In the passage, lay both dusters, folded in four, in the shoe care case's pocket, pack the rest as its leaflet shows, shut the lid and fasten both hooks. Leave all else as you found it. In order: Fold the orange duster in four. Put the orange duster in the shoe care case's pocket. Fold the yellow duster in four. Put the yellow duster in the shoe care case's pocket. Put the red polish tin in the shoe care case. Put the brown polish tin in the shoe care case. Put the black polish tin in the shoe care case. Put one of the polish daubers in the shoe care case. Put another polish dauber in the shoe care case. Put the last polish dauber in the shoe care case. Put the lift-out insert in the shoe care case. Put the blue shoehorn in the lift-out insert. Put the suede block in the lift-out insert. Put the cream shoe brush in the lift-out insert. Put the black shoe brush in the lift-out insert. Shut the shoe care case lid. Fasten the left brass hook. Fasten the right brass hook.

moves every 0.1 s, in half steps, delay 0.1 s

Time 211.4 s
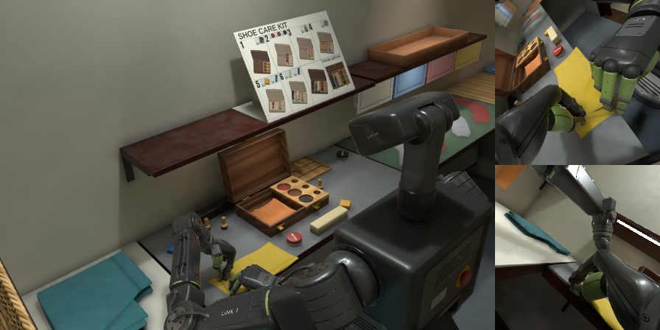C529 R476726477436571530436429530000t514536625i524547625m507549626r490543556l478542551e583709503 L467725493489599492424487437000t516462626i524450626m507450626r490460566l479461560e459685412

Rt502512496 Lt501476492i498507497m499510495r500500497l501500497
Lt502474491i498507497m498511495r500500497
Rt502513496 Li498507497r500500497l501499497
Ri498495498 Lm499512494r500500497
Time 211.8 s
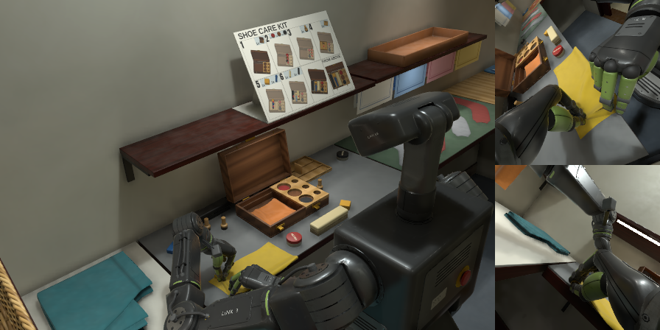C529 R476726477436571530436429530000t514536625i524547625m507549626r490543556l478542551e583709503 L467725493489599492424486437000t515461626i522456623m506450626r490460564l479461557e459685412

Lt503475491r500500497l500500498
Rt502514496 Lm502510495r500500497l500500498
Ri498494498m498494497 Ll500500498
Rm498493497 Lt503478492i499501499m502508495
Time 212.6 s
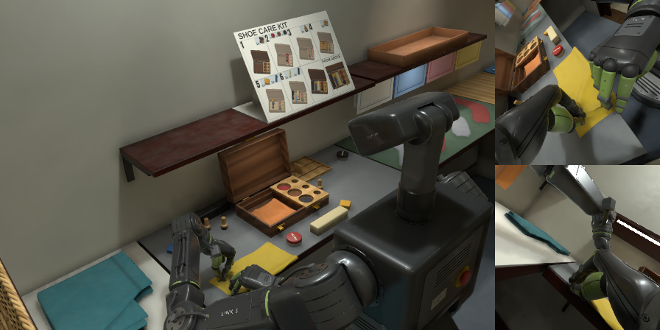C529 R476726477436571530436429530000t514536625i523547625m505549626r490543556l478542551e583709503 L466725493490599492424487437001t515463625i523449626m506444625r490460561l479460555e459685412

L500492497502500497500t500514499i498475496m500487500l500500502
L500488497504498495500t500504499i498484496m500494500r500500502l500500502
R503496500 L498484493506498492500i499498500
R502492501e497492507 L495482491510498488500i501505502l500500502
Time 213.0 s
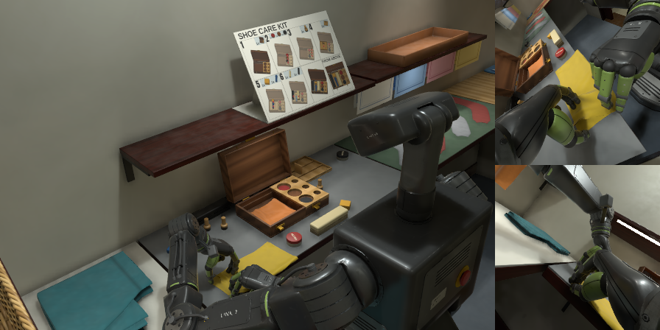C529 R476726477436571530436429530000t514536625i524546624m506549626r490543556l478542551e583709503 L466723492493600494424491436055t515487624i523414623m506420625r490460565l478461558e458685411

R502488501 L492480488515496484500i501507502
R502486501 L488478486518494481500
R502486501t502511497i499498499m500496498l500500501 L490478484519494479500
R503484502499500502500t502513497i499497499m500495498 L490482484520496478500
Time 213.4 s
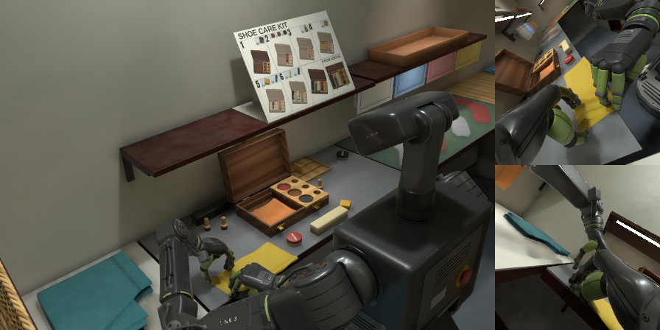C529 R476724477436571530436429530000t514536625i524546624m506549625r490543556l478542551e583708504 L464719490505600504425506434052t515487624i524419625m506420625r490460566l478461560e458686404

R505482504496500502500t502513496 L491488483520496478500
R505480504495502503500m500495497 L491494480520494478500
R505478504495504503500t502513496i498496498m499494497l501500500 L492498481522494479500
R505476504493504505500t502514496 L492500481521494481500
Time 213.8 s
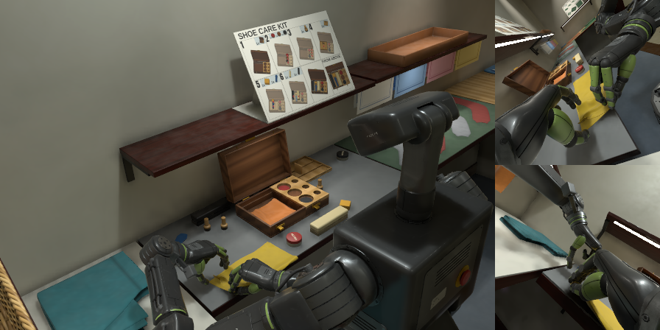C529 R476721478435571529437429532000t514536625i524546624m507549626r490543556l478542551e583708505 L462716487521596520431529434052t515487624i524419625m506420625r490460566l478461560e459690396

R506476505493504505500i498495498 L493500479521494481500
R506478505493504505500 L493502479522494479500
R506476505493504505500t502514495m500493496e498496506 L491502480522492479500
R506476505493504505500i497494498 L492502481521492481500
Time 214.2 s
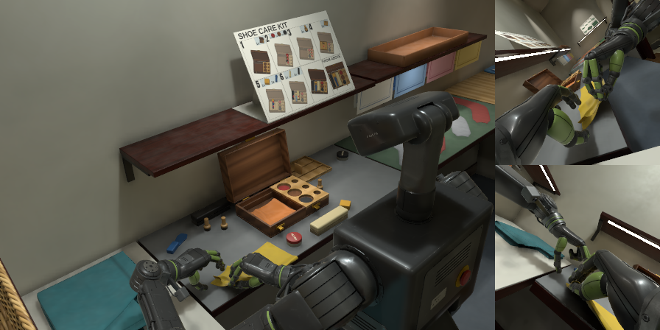C529 R477716479434570528441429538000t514537625i525547625m506549626r490543556l478542551e584708504 L460717483534587537440550438052t515487624i524419625m506420625r490460566l478461560e463695389

R506478505493502505500t502515495 L494502482521494481500
R505480504495502503500 L495502483519496482500
R505484504496502502500t502516495m499493496 L497500488513496487500
R504488501498502503500i498494498m499492496 L499500492506498492500
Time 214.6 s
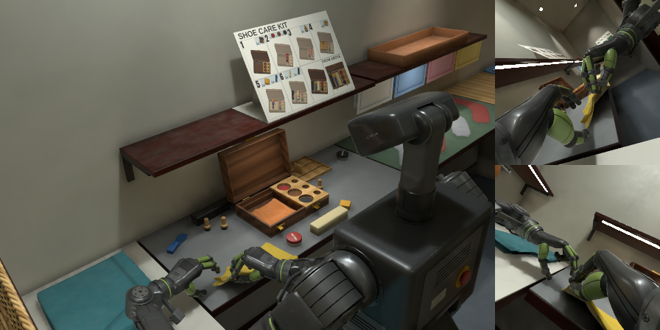C529 R478712480432569526444429542000t514537625i524546624m507549626r490543556l478542551e584708505 L458717480544574551452567444052t515487624i524419625m506420625r490460566l478461560e467700385

hold
Rt502517494
hold
Rt502518494i497493497
Rm499491495
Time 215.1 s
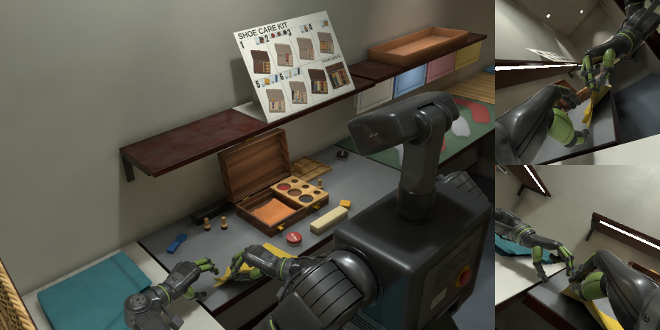C529 R478711480432568526445429544000t514537625i524547625m507549626r490543556l478542551e584708505 L458717479546571554455571446052t515487624i524419625m506420625r490460566l478461560e468701385

hold
Rt502519493 L504496501
hold
Rt502520493m497490495 L504498501
Ri496492497
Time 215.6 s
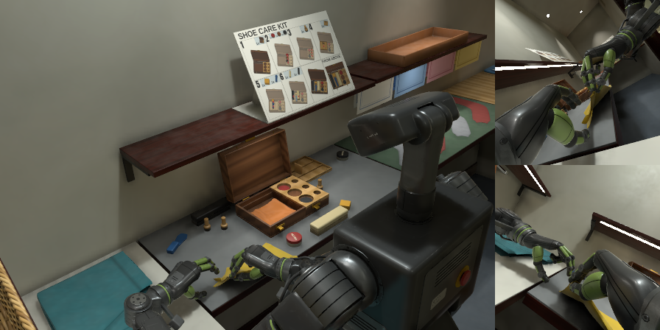C529 R478711480432568526445429544000t515537625i524547625m508550626r490543556l478542551e584708505 L458717479546571554454571446052t515487624i524419625m506420625r490460566l478461560e468701385

hold
Rt503521492
Ri498491496m499490494
Ri498491496 Lt500499500m500501499
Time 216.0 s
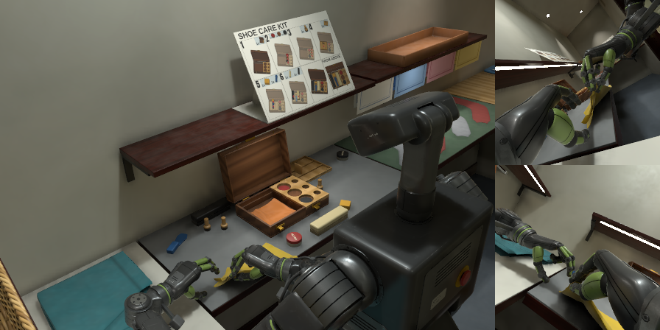C529 R478711480432568526445429544000t514537625i523547624m506549626r490543556l478542551e584708505 L458717479546571554454571446052t515487624i524419625m506420625r490460566l478461560e468701385

L504498501495502496500t500494500i500503500m500503499r500500499l501500499
Rt503522491i496493497 L506500502489504491500t500500501i500501500m500501500r499500500l501500500
L508502506483508486500t500493500i500504500m500503500r500500499l500500499e487488520
L509502507481510482500t500499500i500501500m500500501r500500501l500500501e483486527
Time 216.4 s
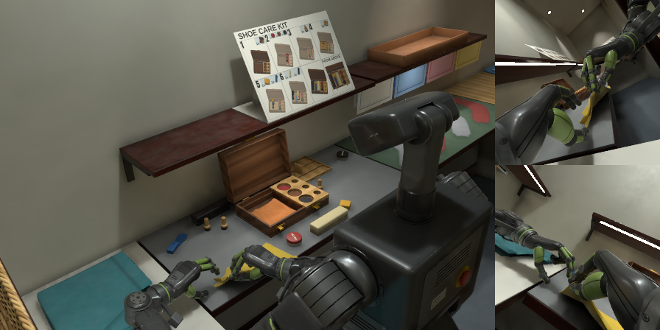C529 R478711480432568526445429543000t514537625i525545624m507549626r490543556l478542551e584708505 L459717479550572549457569443048t515484624i524421625m506421625r490460566l479461559e468701386

Rt503522492 L509502507479510481500t500492499i500504500m500503500r500500499l500500499
L512504507477510481500t500503500i500500501m500500501r500500501l501500500
L512504507477508481500t500503500i500499500
L509504507477508481500i500499500m500499500l500500501
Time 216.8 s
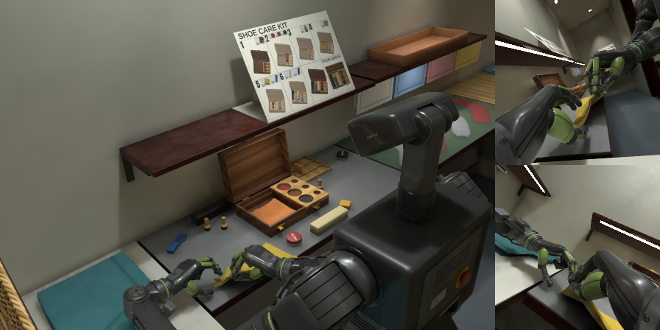C529 R478711480432568526445429544000t514537625i525545624m507549626r490543556l478542551e584708505 L461719480564570532462565434042t515481624i524423626m506423626r490460566l479461559e465698393

L509504507477510481500
L511504506478510483500
L512504507481508485500
L514504508484506488500
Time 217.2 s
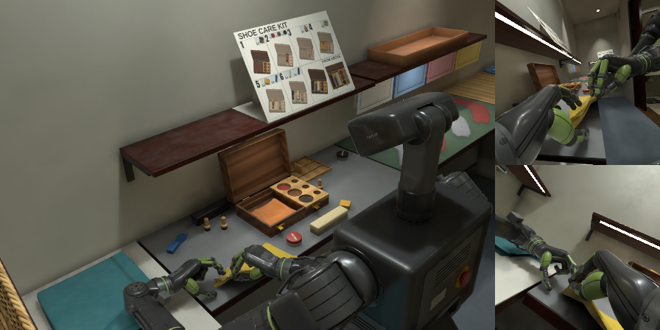C529 R478711480432568526445429544000t514537625i525545624m507549626r490543556l478542551e584708505 L463720481575564516466558426045t515483624i524423625m506423625r490460566l478461560e464696401

L517502508489504491500
L517500508
L517500508497500500500
L517500508497500500500
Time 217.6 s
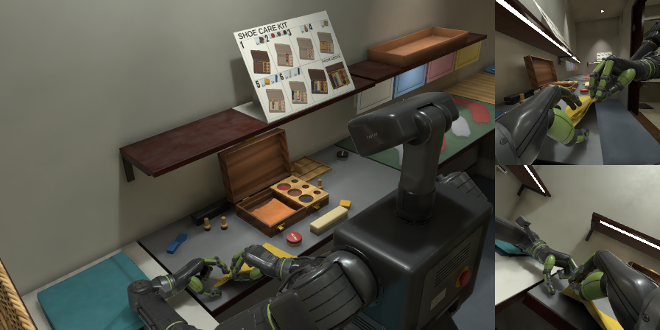C529 R478711480432568526445429544000t514537625i525545624m507549626r490543556l478542551e584708505 L467721483579561510468555423046t515483624i524423625m506423625r490460566l478461560e465696405

L518500509498500499500
L518500509
L515498510498500499500
L515498510
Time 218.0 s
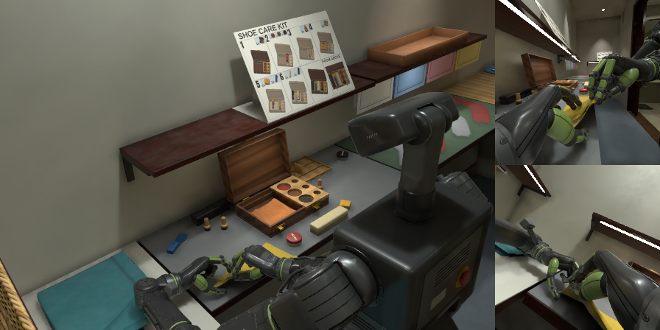C529 R478711480432568526445429544000t514537625i525545624m507549626r490543556l478542551e584708505 L470721485579560509468554422046t515483624i524423625m506423625r490460566l478461560e466697405

L517498511
L517498511
L514498508
L509498505
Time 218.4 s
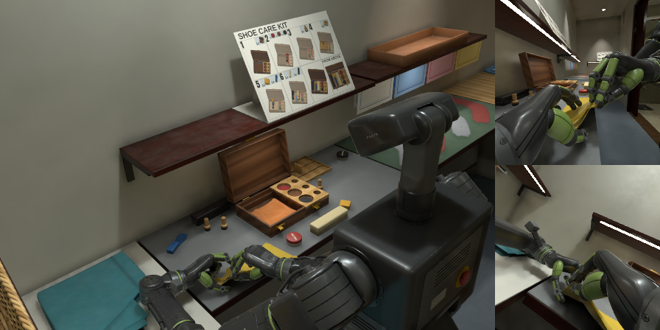C529 R478711480432568526445429544000t514537625i525545624m507549626r490543556l478542551e584708505 L473721487580560509468554422046t515483624i524423625m506423625r490460566l478461560e467698406

L506498502
hold
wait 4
L502496501502498501500
L501496506504498501500
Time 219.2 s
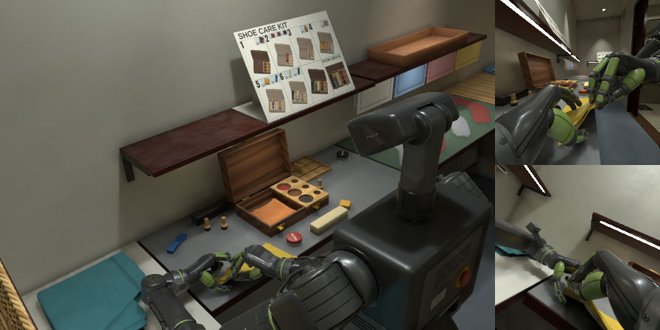C529 R478711480432568526445429544000t514537625i525545624m507549626r490543556l478542551e583708505 L473721488580560509468554422046t515483624i524423625m506423625r490460566l478461560e467699407

L501494508509498502500
L501492511512496502500
L501492511512496502500
L501492511512496502500
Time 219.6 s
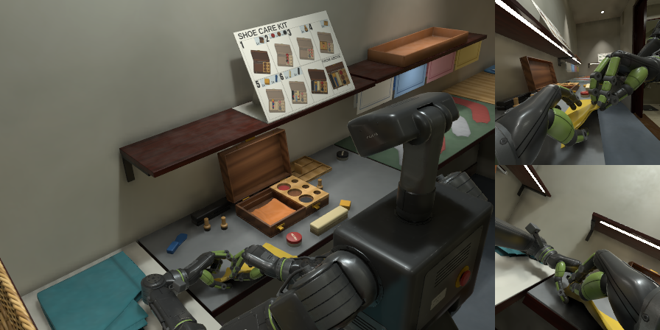C529 R478711480432568526445429544000t514537625i525545624m507549626r490543556l478542551e583708505 L473721490579560514469558425046t515483624i524423625m506423625r490460566l478461560e468699407

L500490510512496502500
L499488507512496504500
L499488507513498506500
L498488506513498506500
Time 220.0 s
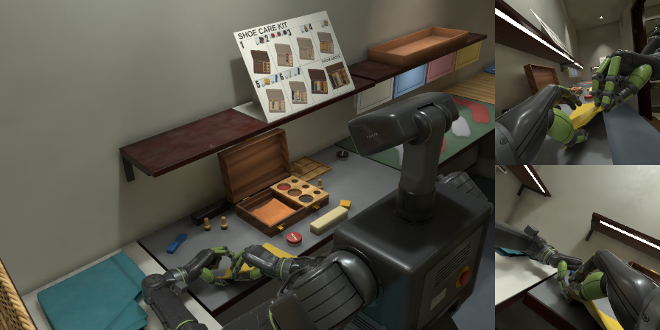C529 R478711480432568526445429544000t514537625i525545624m507549626r490543556l478542551e584708505 L472719492577560522470564429046t515483624i524423625m506423625r490460566l478461560e469700407

L498488506515496504500e497496500
L498488506515496504500e498498499
L498486506513498506500
L499486504515500507500
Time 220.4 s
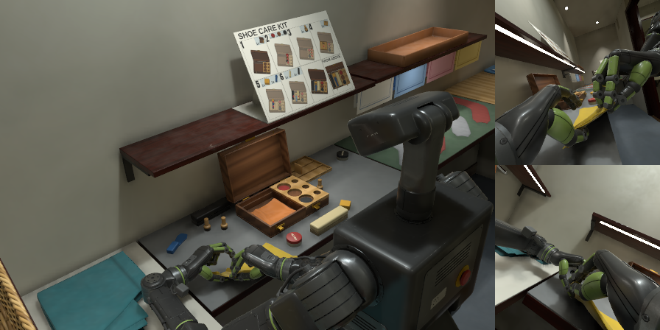C529 R478711480432568526445429543000t514537625i525545624m507549626r490543556l478542551e584708505 L471717494574560530469571436046t515483624i524423625m506423625r490460566l478461560e469700407

L499484504515498510500
L500486503514498508500
L499488502511500506500
L500490500509500505500
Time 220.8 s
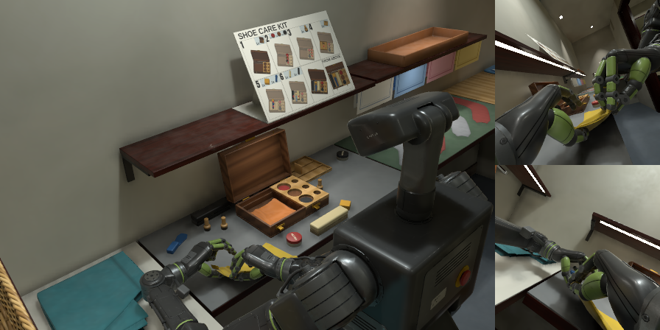C529 R478711480432568526445429544000t514537625i525545624m507549626r490543556l478542551e584708505 L470714495571560537465575444046t515483624i524423625m506423625r490460566l478461560e469700407

L502494501
hold
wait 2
L501498498t500495500i500505500m500505500
L501500498
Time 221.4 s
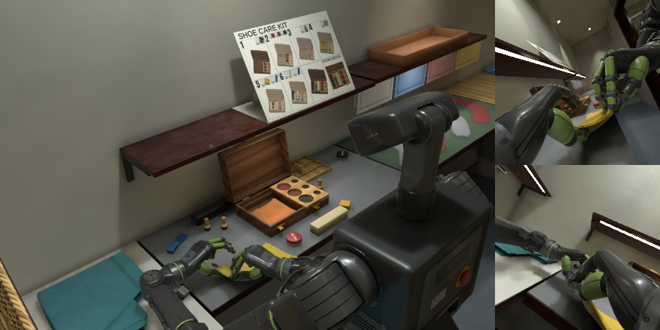C529 R478711480432568526445429543000t514537625i525545624m507549626r490543556l478542551e584708505 L470713496569560540464577447046t515483624i524423625m506423625r490460566l478461560e469700407

L500502497t500495500i500505500m500505500
Lt500496500i500505500m500505500
L501502498t500497500i500505500m500505500
L501502498t500497500i500505500m500505500
